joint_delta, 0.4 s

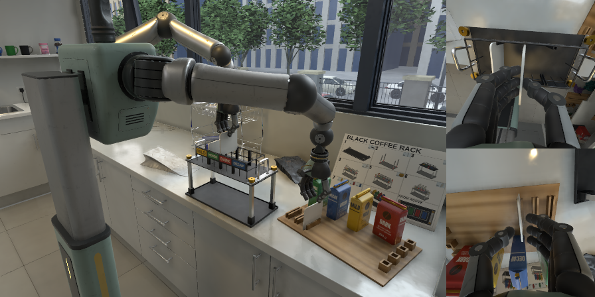R joints 82 56 -104 73 -69 2 28, 551 -462 136, -1 0 -100, 17 98 0, 20, tips 0 -20 145, 23 18 147, 0 18 147, -23 18 147. L joints 120 -11 -116 89 -62 30 -80, 467 -101 328, 2 6 -100, 2 -100 -6, 0, tips 0 10 144, 23 -7 146, 0 -6 147, -23 -6 146. Torso joints 871. Base. Camera -325 -874 661, 66 67 -34, 71 -71 -2

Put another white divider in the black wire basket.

Rt500500500i500500500m500500501r500500500 L461490478495518463506501t500489495i500505498m500508497r500505498 B500500500
